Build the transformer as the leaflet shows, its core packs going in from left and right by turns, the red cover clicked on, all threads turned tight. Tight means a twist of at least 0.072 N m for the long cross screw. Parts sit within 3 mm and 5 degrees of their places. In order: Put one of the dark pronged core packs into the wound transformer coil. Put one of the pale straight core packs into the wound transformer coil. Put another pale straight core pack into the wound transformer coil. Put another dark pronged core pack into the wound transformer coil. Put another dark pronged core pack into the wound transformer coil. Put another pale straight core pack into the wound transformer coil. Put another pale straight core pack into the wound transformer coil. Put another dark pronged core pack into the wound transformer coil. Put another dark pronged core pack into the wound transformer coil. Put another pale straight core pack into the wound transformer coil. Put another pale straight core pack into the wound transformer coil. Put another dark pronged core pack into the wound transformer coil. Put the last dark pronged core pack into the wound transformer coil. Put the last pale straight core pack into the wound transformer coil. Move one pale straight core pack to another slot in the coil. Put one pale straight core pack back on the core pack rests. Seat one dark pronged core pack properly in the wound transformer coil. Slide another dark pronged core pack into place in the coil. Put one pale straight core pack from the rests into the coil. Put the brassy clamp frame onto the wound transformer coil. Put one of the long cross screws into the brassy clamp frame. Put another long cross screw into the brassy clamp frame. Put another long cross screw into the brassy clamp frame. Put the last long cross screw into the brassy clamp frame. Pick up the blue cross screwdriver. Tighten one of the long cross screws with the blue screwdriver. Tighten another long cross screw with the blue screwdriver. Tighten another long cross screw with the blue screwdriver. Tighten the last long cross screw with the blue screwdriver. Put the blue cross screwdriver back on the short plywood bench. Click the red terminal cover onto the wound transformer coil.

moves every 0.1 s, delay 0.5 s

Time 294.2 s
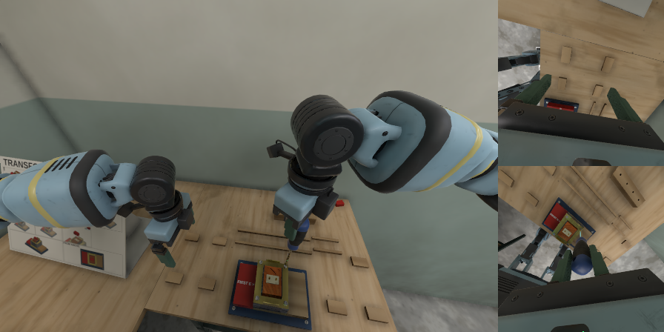C537 R525578301500600500564500577032e599539294 L458609311500600500516500599106e386549284 E500538

hold
R500502499500524500500
R500502499500549500500
R500502499500558500500
R500502499500559500500e501494499
R499502499500559500500
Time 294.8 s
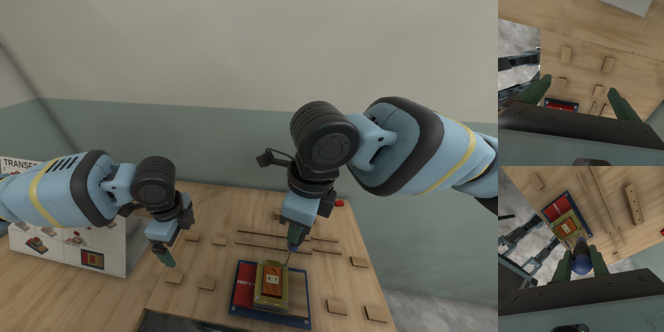C537 R525580302500600500547500588032e600541294 L458609311500600500516500599106e386549284 E500538

R499502499500558500500
R499502500500558500500e500493499
R499502500500558500500
R499502500500558500500
R499502500500559500500e500493499
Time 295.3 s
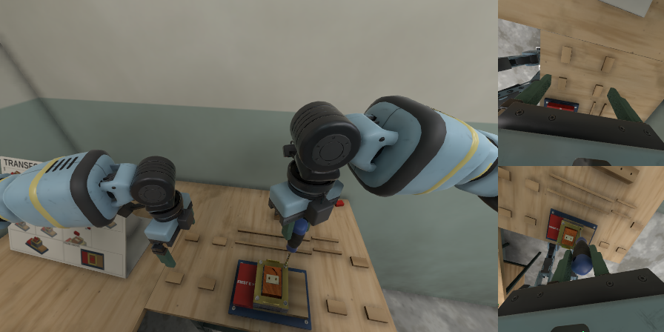C537 R525580301500600500596500528032e600539294 L458609311500600500516500599106e386549284 E500538

R499502501500559500500
R500502501500558500500
R500502501500559500500e500494499
R500502501500559500500
R500502500500559500500e501492498
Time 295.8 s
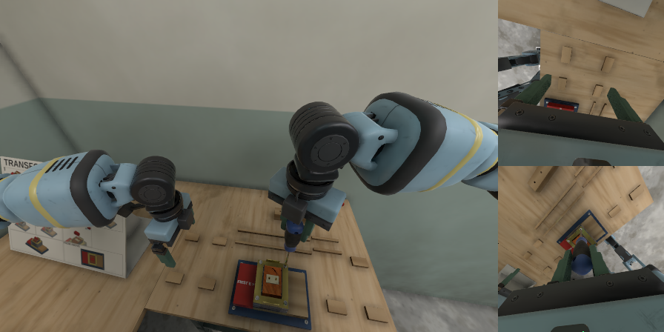C537 R524580302500600501570500429032e600536293 L458609311500600500516500599106e386549284 E500538

R500502500501558500500
R501502500501558500500
R501502501500559500500e501493498
R501502501500559500500
R501502500500559500500
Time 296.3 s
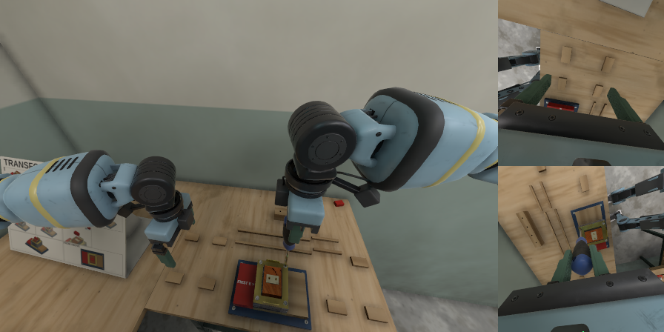C537 R524580302500600500469500405032e600531293 L458609311500600500516500599106e386549284 E500538

R501502500501558500500e500490497
R501502500501554500500
R501498500500535500500
R500495500500509500500
R500495500500478500500
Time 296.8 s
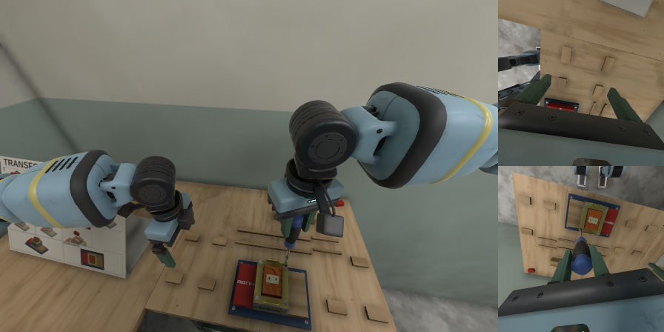C537 R524580302500600500401500484032e600527292 L458609311500600500516500599106e386549284 E500538

R499497500500455500500e500506502
R499499501499445500500
R499500501499442500500e498508503
R499500500500442500500
R499500499500442500500
